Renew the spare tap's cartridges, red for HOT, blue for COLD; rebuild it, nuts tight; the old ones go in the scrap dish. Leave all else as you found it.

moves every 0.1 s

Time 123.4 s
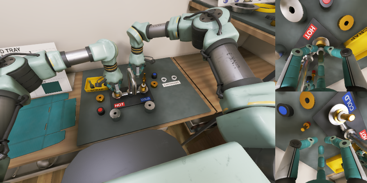C550 R500611377500600500418500442023t500480646i516510646m484510646e556533337 L472614347500600500400500508018t500517645i515492645m485492645e415551305 E486551

R465454506 L498459496t500490496i487507493m513507493
R459448500 L495460492
R457450488500496500500 L488467484i487506494
R458458472500488500500 L479476471
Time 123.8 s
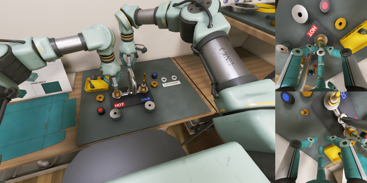C550 R488595378500600500419500442024t500480647i517510646m483510646e543526335 L470601345500600500400500508018t500516645i515492645m486492645e413541303 E486551

R462471456500476500500 L471485459
R468487443500462500500 L465493451
R475503437500451500500 L462499448i487507493m512508493
R480519439500443501500 L461503447
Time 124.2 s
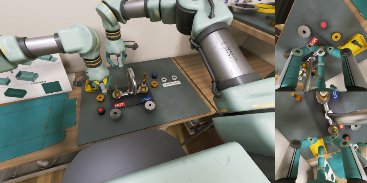C550 R476589362501600500446501416024t500480647i517510646m483510646e540519333 L460598331500600501400500508018t500516645i515492645m486491645e399537295 E486551

R486532448500443501500 L462506449
R491541463499449501500 L464508451
R495544478499458500500 L468508456e464512468
R499543490500468500500 L475507465e473511474
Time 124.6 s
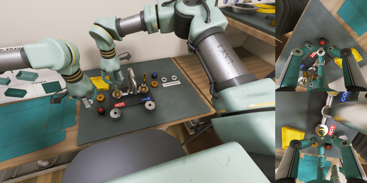C550 R472601348501600500504500400024t500480647i517510646m483510646e539524334 L447601315500600501400500508018t500516645i515492645m485492645e385539283 E486551

R501539496500476500500 L484505476
R502533499500486501500 L492502487
R502525499500493501500
R502514500
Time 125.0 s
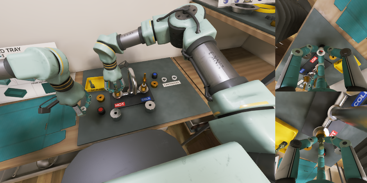C550 R472612348501600500525500403024t500480647i517510646m483510646e538532336 L443602309500600500400500508018t500516645i515492645m485492645e380540278 E486551

hold
R501500499500500500500
Lt500490495m512508494
hold
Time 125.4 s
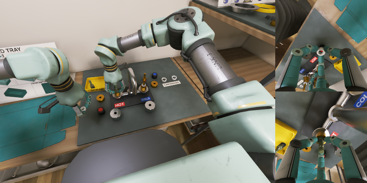C550 R472615348500600500526500404024t500480647i517510646m483510646e537533336 L443602308500600500400500508018t500516645i515492645m485492645e380540278 E486551

hold
hold
R502498499
R503498499 L504498500
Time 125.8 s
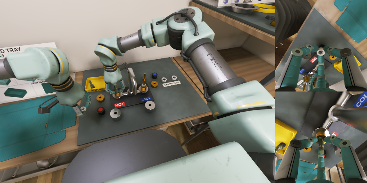C550 R472615347500600500526500404024t500480647i517510646m483510646e537533336 L443602309500600500400500508018t500516645i515491645m485492645e380540278 E486551

Li488508494
hold
R502499500 L502499499
hold
hold
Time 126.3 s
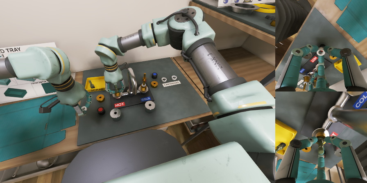C550 R472615348500600500526500404024t500480647i517510646m483510646e538533336 L443602309500600500400500508018t500516645i515492645m485492645e380540279 E486551

Rt500501500
Rt500505500i496498500m504498500
hold
Rt500505500i496498500m504498500
Rt500505500i496498500m504498500
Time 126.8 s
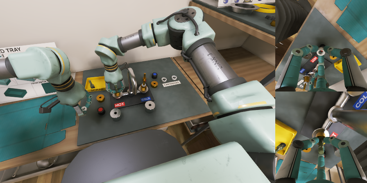C550 R472615348500600500526500404015t500485647i514508646m486508646e538533336 L443602309500600500400500508018t500516645i515492645m485492645e380540279 E486551

Rt500505500i496498500m504498500
Rt500503500i496498500m504497500
Rt500500499i496497500m504497500
Rt500506497i494496496m506496496
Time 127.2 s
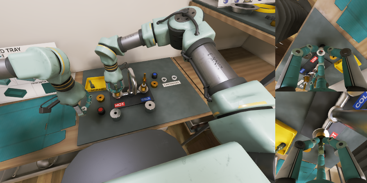C550 R472615348500600500526500404010t500486647i511506648m489506647e538533336 L443602309500600500400500508018t500516645i515492645m485492645e380540279 E486551

Rt500516492i483491489m517491489
Rt500524486i474486479m526486479
Rt500524485i472484477m528484477
hold
R501494498
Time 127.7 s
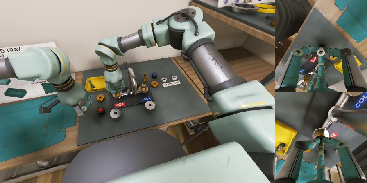C550 R472615348501600500526500404009t500489646i511506647m489506647e538533336 L443602309500600500400500508018t500516645i515492645m485492645e380540279 E486551

R501487498
R501477499
R500469499 Lt500489495m511509494
R493467502i474485479m525485480
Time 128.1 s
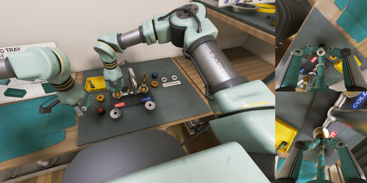C550 R473612347501600500526499404006t500489646i509506646m491505646e539530335 L444602309500600500400500508018t500516645i515492645m485492645e381540278 E486551

R483466507
R471474513
R462482518
R462490518 Li489508494m513508493
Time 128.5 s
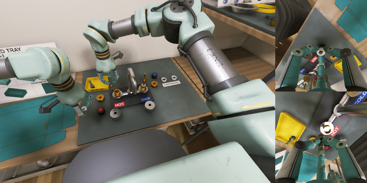C550 R464601352500600500526500404006t500489646i509506646m491505646e530526333 L443602309500600500400500508018t500516645i515492645m484493646e380540279 E486551

R469494515
R481495509
hold
hold
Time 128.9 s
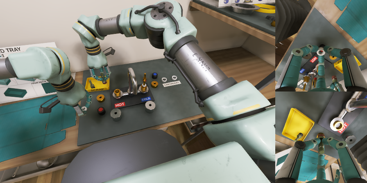C550 R456600356501600500526500404006t500489646i509506646m491505646e521528330 L444602309500600500400500508017t500516645i515492645m485492646e381540279 E486551

hold
R501499499
Ri475484479
hold
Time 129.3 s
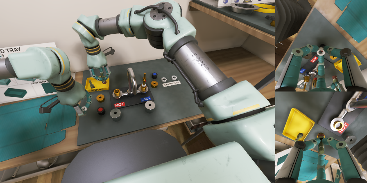C550 R455600356500600500526500404006t500489646i509506646m491505646e520528330 L444602309500600500400500508017t500516645i515492645m485492646e380540279 E486551

B501500500
B508500500
B519499501
B529499502
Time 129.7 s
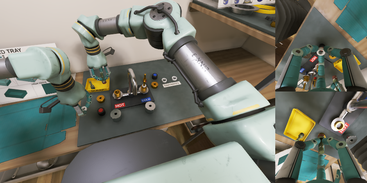C550 R455599357500600501526501404006t500489646i509506646m491505646e519529332 L443602310500600501400500508017t500516645i515492645m485492646e380540281 E486551

B532498502
B527499501
B516499501
hold
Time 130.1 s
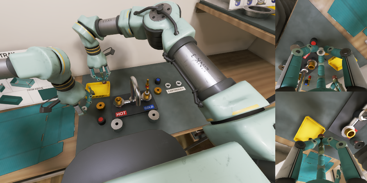C551 R455601355501600499526499403006t500489646i509506646m491505646e520528328 L444603308500600499400500508017t500516645i515492645m485492646e381540277 E486551

hold
R504494491
hold
hold
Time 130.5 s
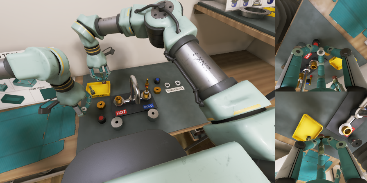C550 R455599356500600501526501404006t500489646i509506646m491505646e520528332 L443602309500600501400500508017t500516645i515492645m485492646e380540281 E486551

Rt500523485i475483480m525485481
hold
hold
hold
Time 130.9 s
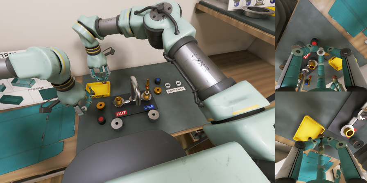C550 R455600355501600500526500404006t500489646i509506646m491505646e520528329 L444602308500600500400500508017t500516645i515492645m485492646e381540278 E486551

hold
hold
hold
R498506502500504500500
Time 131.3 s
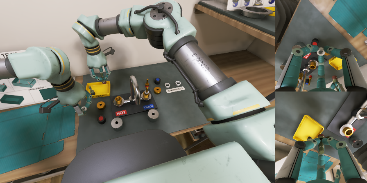C550 R455599356500600500526500404006t500489646i509506646m491505646e520528330 L443602309500600500400500508017t500516645i515492645m485492646e380540279 E486551

R495516503500510501500
R490531505500519500500
R487541506500526500500
R489541505500525500500
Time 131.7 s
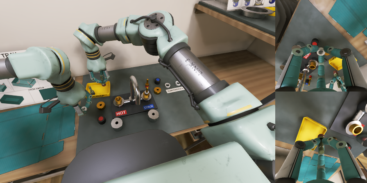C550 R452608358500600500509500400006t500489646i509506646m491505646e515535329 L444602309500600500400500508017t500516645i515492645m485492646e380540279 E486551

R492533504500519500500
R497519502500511500500
R500508500
hold
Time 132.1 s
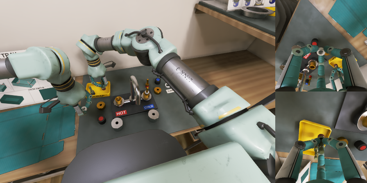C550 R450617359500600499491499400006t500489646i509506646m491505646e512542328 L444602309500600500400500508017t500516645i515492645m485492646e381540279 E486551

hold
hold
hold
R502505498501500501500
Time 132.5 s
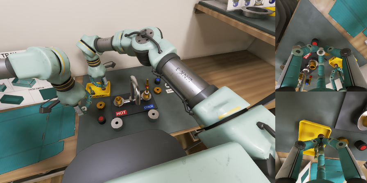C550 R449617359500600500491500400006t500489646i509506646m491505646e511543328 L444602309500600500400500508017t500516645i515492645m485492646e381540279 E486551

R502511497
R503517497
R502517498
R502517498t500524484i476483480m524485481
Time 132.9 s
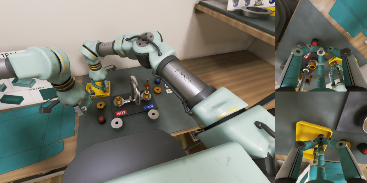C550 R450623359500600500491500400006t500489646i509506646m491505646e512545329 L444602309500600500400500508017t500516645i515492645m485492646e381540279 E486551

R502515498
R502510498
Lt500488493i490508494m512508493
hold
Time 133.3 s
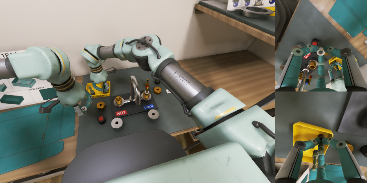C550 R450626358500600500491500400006t500489646i509505646m491505646e512548329 L444602309500600500400500508017t500516645i515492645m485492646e381540279 E486551

hold
hold
R502496499
Lt500489495i489508494m511509493
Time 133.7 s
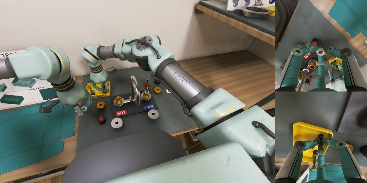C550 R450626358500600500491500400006t500489646i509506646m491505646e512548329 L444602309500600500400500508017t500516644i516492645m485492646e381540279 E486551

hold
hold
hold
R502496498
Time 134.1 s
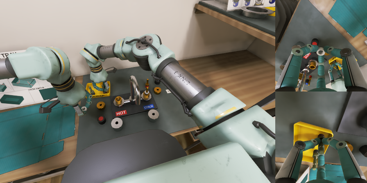C550 R450626358500600500491500400006t500489646i509506646m491505646e512548329 L444602309500600500400500508017t500516645i516492645m485492645e381540279 E486551

hold
Li488507494
hold
hold
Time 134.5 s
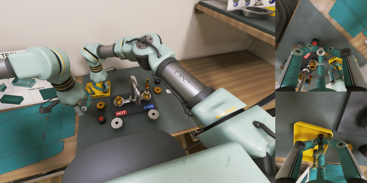C550 R450625358500600500491500400006t500489646i509506646m491505646e512547329 L444602309500600500400500508017t500516645i516492645m485492645e381540279 E486551

R502502499t500514492i486490491m514491491
R501504499t500501499i498499499m501499499
R501505499t500499500i501501500m499501500
R501503499t500498500i502501500m498501500
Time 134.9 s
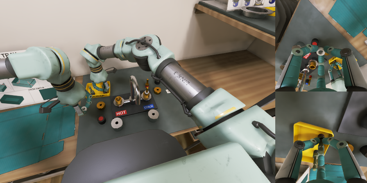C550 R450626359500600500491500400009t500487646i511506646m489506646e512548329 L444602309500600500400500508017t500516645i516492645m485492645e381540279 E486551

Rt500497500i503502500m497502500
Rt500493499i507504500m494504500
Rt500493500i508505501m492505501
Ri510506502
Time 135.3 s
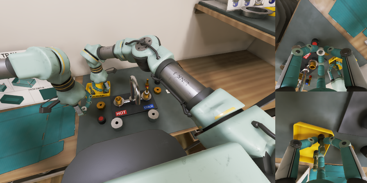C550 R449627359500600500491500400021t500480646i514508644m483510646e511549329 L444602309500600500400500508017t500516645i516492645m485492645e381540279 E486551

Ri509505503m497501501
Ri504502502
R502498498i499499500
hold
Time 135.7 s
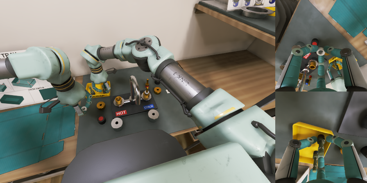C550 R450627359500600500491500400028t500479646i520511647m482510647e511549329 L444602309500600500400500508017t500516645i516492645m485492645e381540279 E486551

R502494498
R502486499
R502476499i499500500
R502465499
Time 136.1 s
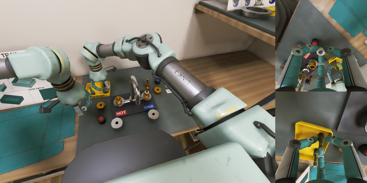C550 R450623359500600500491500400027t500479646i519511646m482510647e512547329 L444602309500600500400500508017t500516645i516492645m485492645e381540279 E486551

R506460499
R513461500
R526467503
R541473507
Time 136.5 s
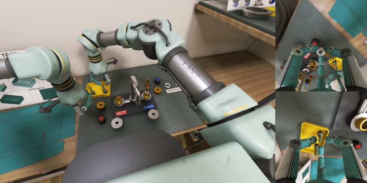C550 R454611359500600500491500400027t500479646i518511646m482510647e517538330 L444602309500600500400500508017t500516645i516492645m485492645e381540279 E486551

R554479511
R562484513
R565489513
R565493512
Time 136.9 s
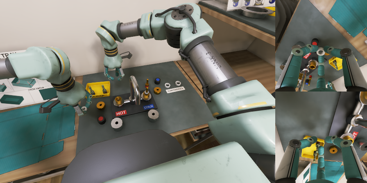C550 R474606364499600501491500400027t500479646i518511646m482510647e535531335 L444602309500600500400500508017t500516645i516492645m485492645e380540279 E486551

R565496512
R564499512
R565502513
R565505512
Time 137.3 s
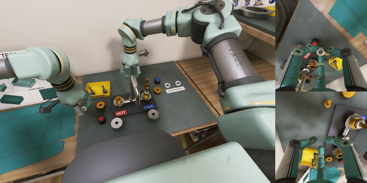C550 R495606369499600500491500400027t500479646i518511646m482510647e554529337 L443602309500600500400500508017t500516645i516492645m485492645e380540279 E486551

R563509512
R558513511
R549517509
R534519506
